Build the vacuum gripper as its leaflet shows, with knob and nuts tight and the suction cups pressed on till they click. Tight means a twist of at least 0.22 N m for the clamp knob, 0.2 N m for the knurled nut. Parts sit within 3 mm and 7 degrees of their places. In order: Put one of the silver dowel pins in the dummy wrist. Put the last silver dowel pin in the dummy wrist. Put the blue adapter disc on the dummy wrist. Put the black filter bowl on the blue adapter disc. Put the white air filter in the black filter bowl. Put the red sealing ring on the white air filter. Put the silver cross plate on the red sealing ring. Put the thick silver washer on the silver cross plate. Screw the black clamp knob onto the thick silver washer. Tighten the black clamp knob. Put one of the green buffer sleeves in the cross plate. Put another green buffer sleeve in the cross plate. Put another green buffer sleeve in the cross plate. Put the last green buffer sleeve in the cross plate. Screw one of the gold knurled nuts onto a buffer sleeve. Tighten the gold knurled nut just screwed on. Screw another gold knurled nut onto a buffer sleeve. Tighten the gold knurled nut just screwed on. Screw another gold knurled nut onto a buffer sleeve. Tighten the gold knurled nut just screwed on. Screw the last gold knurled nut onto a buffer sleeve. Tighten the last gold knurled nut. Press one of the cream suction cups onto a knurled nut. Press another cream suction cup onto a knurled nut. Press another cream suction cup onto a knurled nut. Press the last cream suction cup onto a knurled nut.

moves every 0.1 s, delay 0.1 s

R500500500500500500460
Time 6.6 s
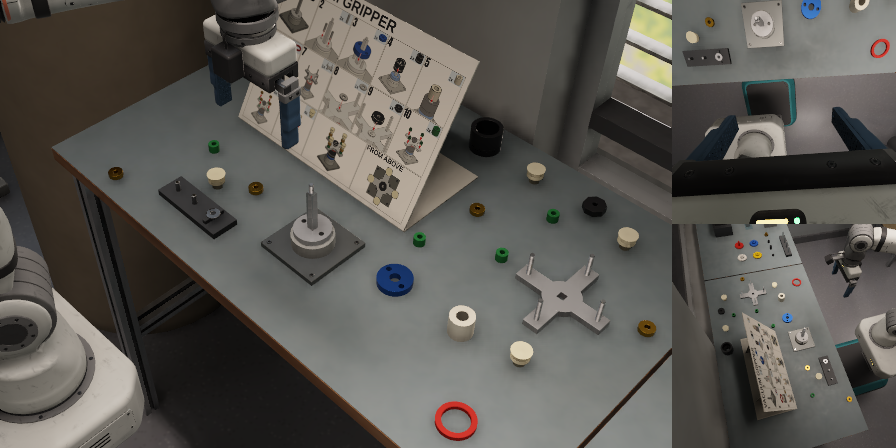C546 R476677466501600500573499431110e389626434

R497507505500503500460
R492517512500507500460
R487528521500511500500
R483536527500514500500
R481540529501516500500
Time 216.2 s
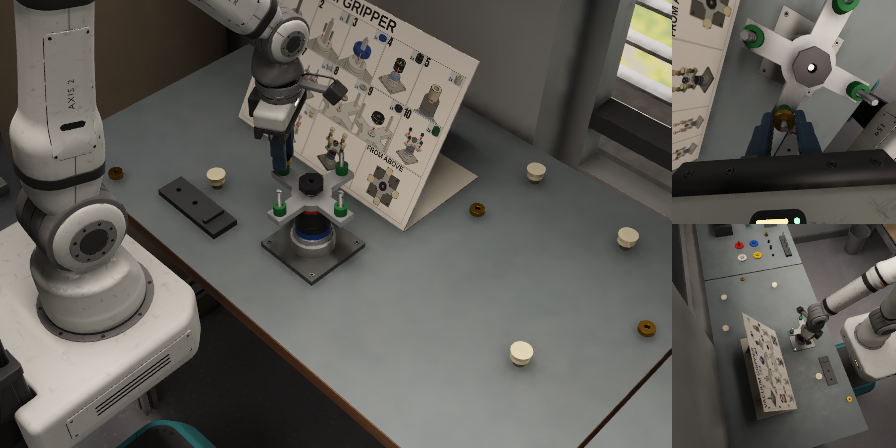C546 R480732511501600500456501410024e428610468

R499500499499557500500
R499500499499557500500
R499500499499557500500
R499500500499557500500
R499500500500557500500
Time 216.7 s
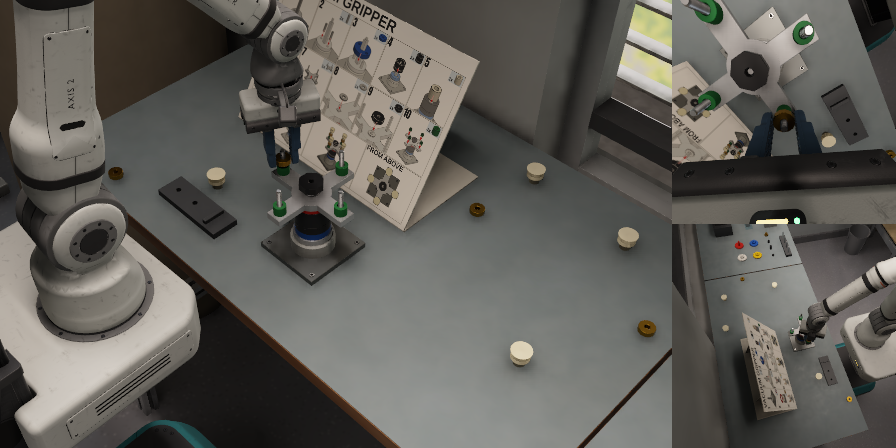C546 R480732511501600500402501481024e428610468

R499500500500557500500
R500500500500545500500
R500500500500524500500
hold
hold
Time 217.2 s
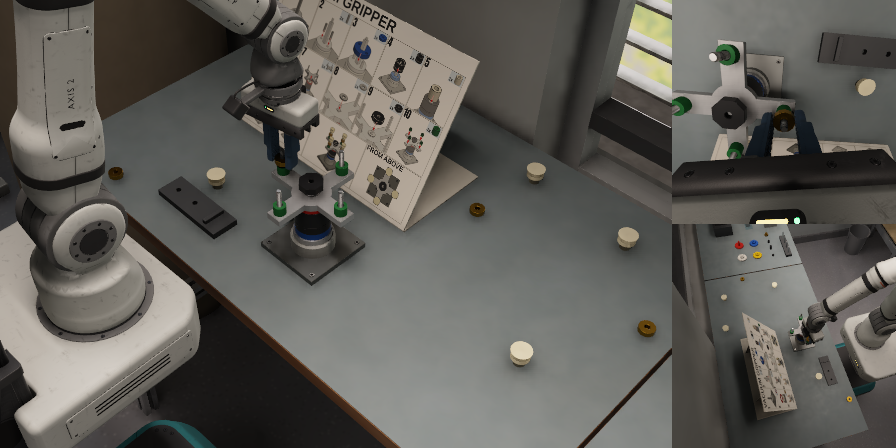C546 R480732511500600500419500559024e428610468

hold
R500500499500500500510
R500500499500500500509
hold
hold
hold
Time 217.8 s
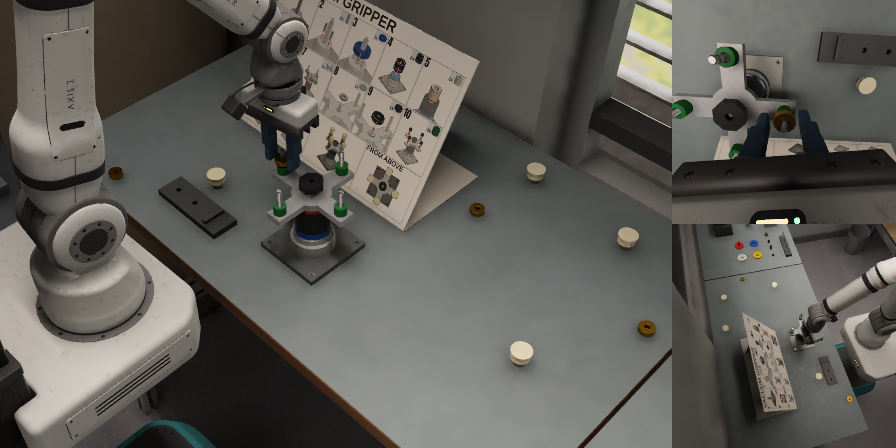C546 R480732511500600500420500560033e428610468

hold
R500500500500487500500
R500500500500465500500
R500500501500449501500
R500500501500444501500
R500500500501443500500
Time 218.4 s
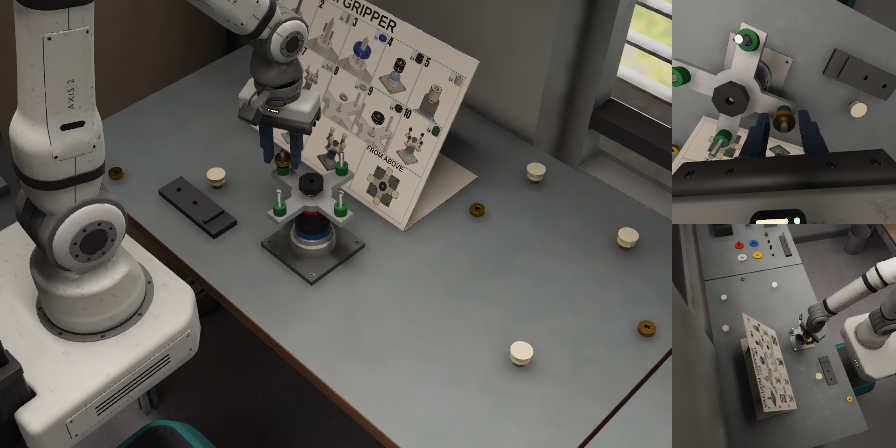C546 R480732511500600500402500522033e428610468

R500500500501443500500
R500499499500443500500
R500500500500443500500
R500500500500443501500
R500500500500443501500
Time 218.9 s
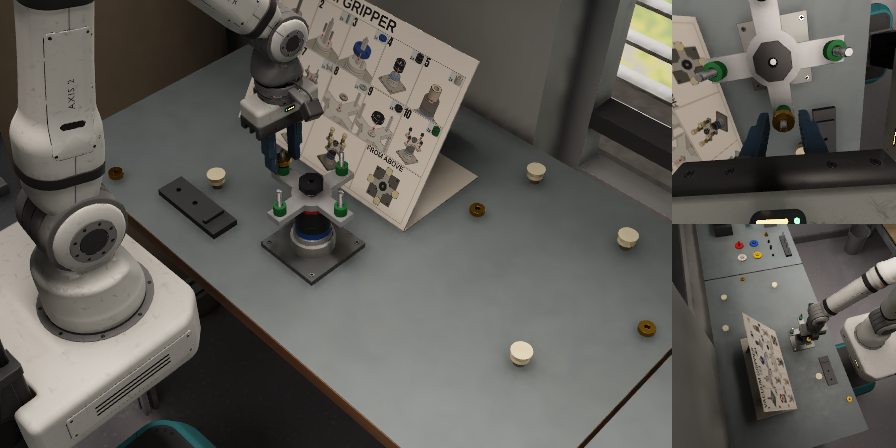C546 R480733511500600500439500421033e428610468

R500500500501443501500
R500500500501443500500
R500499500501443500500
R500499500500443500500
R500500500500443500500
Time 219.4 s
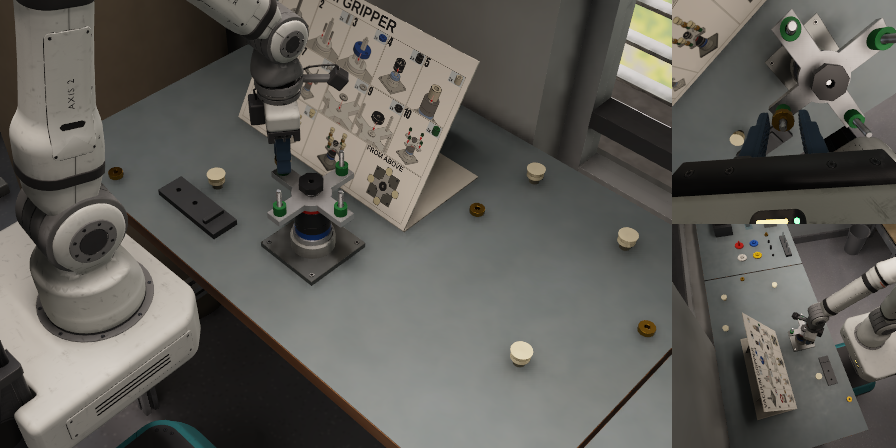C546 R480732511500600500536500407033e428610468

R500500500500443500500
R500500500500443501500
R500500500500443501500
R500500500501443500500
R500500500501443500500
